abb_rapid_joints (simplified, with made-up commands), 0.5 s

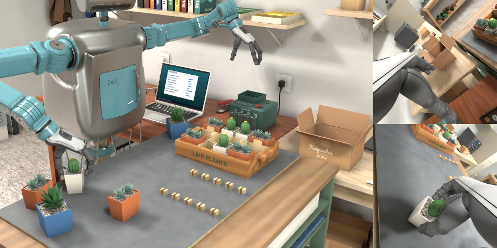R joints 70 99 -79 108 117 -45 -48, 386 -448 76, -1 0 -100, 74 67 0, 62, tips 15 9 125, 21 85 126, 4 85 126. L joints 93 82 -60 114 80 -82 32, 468 400 264, 0 0 -100, -100 0 0, 96, tips 15 12 123, 21 -106 124, 4 -106 125. Torso joints 299. Base. Camera 1350 -1190 695, -55 75 -37, 80 60 1
T_ROB_R: MoveAbsJ [70.3,99.2,-79.1,107.5,117.3,-45.0,-48.2], v10, fine, tool0;
T_ROB_R: g_MoveTo 61.6;
T_ROB_R: Set_thumb [15.5,8.5,124.6];
T_ROB_R: Set_index [21.2,85.4,125.7];
T_ROB_R: Set_middle [4.0,84.8,125.7];
T_ROB_L: MoveAbsJ [92.7,81.6,-60.2,114.1,79.8,-81.5,31.5], v10, fine, tool0;
T_ROB_L: g_MoveTo 96.0;
T_ROB_L: Set_thumb [15.2,12.0,123.1];
T_ROB_L: Set_index [21.2,-105.7,124.2];
T_ROB_L: Set_middle [4.1,-106.2,125.3];
Set_torso [298.8];
Set_base [0.0,0.0,0.0];

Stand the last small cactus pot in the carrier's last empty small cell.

T_ROB_R: MoveAbsJ [70.0,99.0,-79.5,107.4,117.3,-44.3,-48.5], v10, fine, tool0;
T_ROB_R: g_MoveTo 51.9;
T_ROB_R: Set_thumb [15.5,13.5,124.6];
T_ROB_R: Set_index [21.2,81.4,125.7];
T_ROB_R: Set_middle [4.0,79.8,125.7];
Set_base [-0.1,0.0,0.0];
